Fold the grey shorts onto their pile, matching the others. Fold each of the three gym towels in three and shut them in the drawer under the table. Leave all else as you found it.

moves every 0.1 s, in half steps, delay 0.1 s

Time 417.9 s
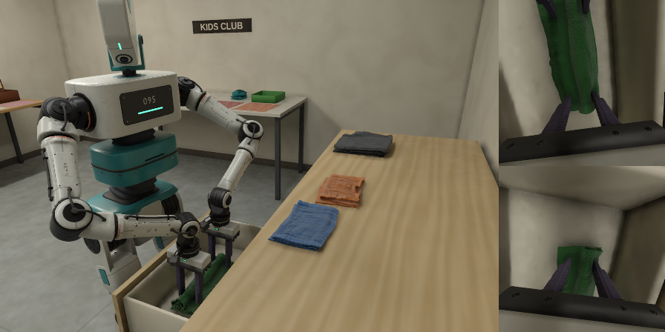C521 R444693470496600502410496543052e384600435 L464693512496600502409495542052e495588570

R510500498496500491500 L507500495495500491500
L503500497496500495500
L502500499499500498500
R500500500
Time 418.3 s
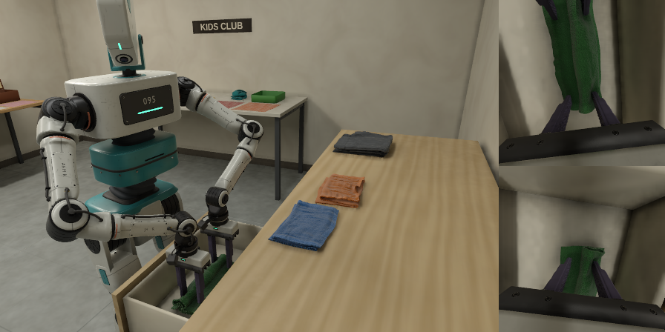C521 R445693469500600500410500543052e383600434 L465692511500600500409500542052e495588570

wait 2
R500502500 L500502500
R500504500 L500504500
R500504500 L500506500
R500504500 L500506500
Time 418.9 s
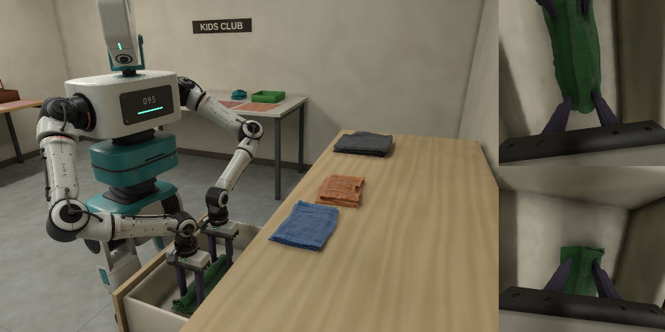C521 R445693469500600500410500543052e383600434 L465693511500600500409500542052e494588570

L500506500
R500502500
R500502500
R500504500 L500502500
